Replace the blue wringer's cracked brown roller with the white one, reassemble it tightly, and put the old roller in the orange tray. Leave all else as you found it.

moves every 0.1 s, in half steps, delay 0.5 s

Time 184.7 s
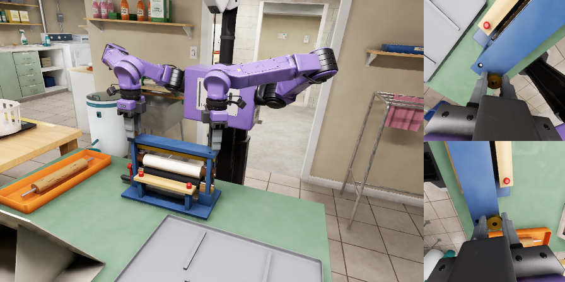C524 R442591458500600500461500408028e406535534 L513591444501600500485500599027e593523464

R500500502500586500500e516476502 L498500502502588500500
R500500500500584500500 L498502502502586500500
R500500500500582500500 L498502502500586500500
R500500500500578500500e518474503 L498502502500580500500e500528490
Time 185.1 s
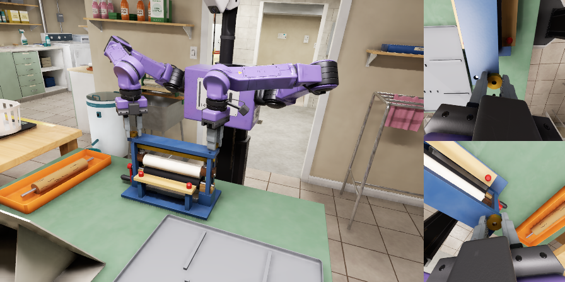C524 R442591458500600500407500463028e409528535 L513591444501600499561500579027e595531460

R500500500500554500500 L498502502500554500500
L499502504500526500500
hold
hold
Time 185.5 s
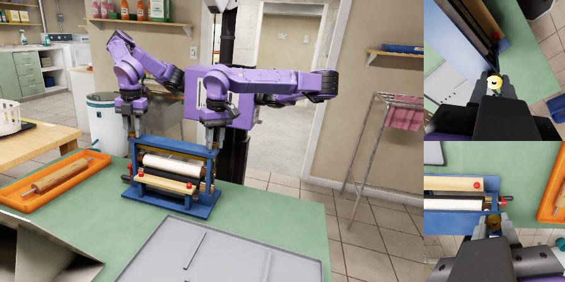C524 R442591458500600500401500511027e412522535 L513591444500600500592500540027e596537458

R500500502500510500500 L499502504500518500500
R500500502500514500500 L499502504500536500500
R500500500500518500500 L499502504500548500500
R500500500500518500500 L500502502500550500500
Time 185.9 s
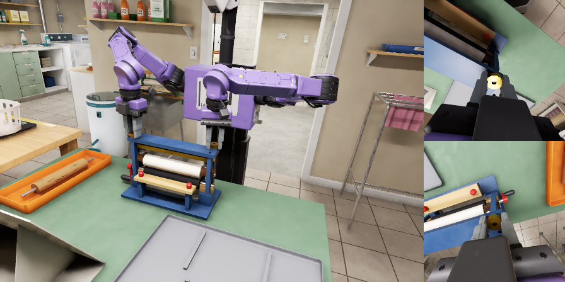C524 R442591458500600500411500545027e415519536 L513591444500600499600500503027e596540456

R500500500500518500500 L500502502500552500500e497522493
R500500500500518500500 L500502502500550500500
L500502502500536500500
R500500500500510500500
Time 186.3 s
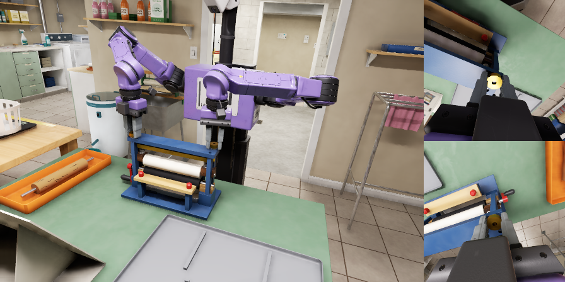C524 R442591458500600500413500549027e415518536 L513591444500600499599500489027e596541456

hold
hold
R500500500500504500516 L500502502500504498516
hold
